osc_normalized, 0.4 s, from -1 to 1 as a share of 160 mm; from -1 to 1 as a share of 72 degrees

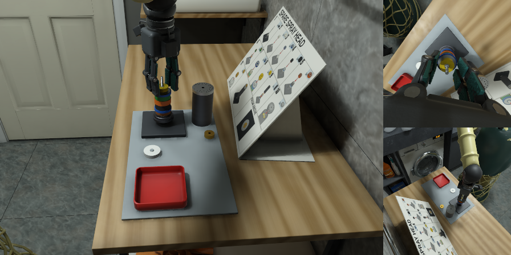R 642 243 139, 0 1 -100, 87 49 0, 42. Camera 644 -502 540, 8 80 -59, 100 -9 2

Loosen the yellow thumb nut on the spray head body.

[-0.003, -0.002, 0.001, 0.000, 0.000, -0.004, 0.72]
